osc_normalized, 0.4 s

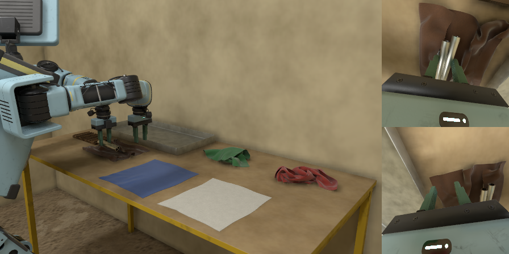R 619 -108 870, 0 0 -100, -100 0 0, 43. L 516 29 849, 0 0 -100, 100 -7 0, 32. Base. Camera -471 -1357 1366, 73 63 -26, 65 -76 1

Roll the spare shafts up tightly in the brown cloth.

[0.000, 0.000, 0.000, 0.000, 0.000, 0.000, 0.21, -0.152, 0.001, 0.002, -0.003, 0.003, 0.084, 0.52, 0.000, 0.000, 0.000]
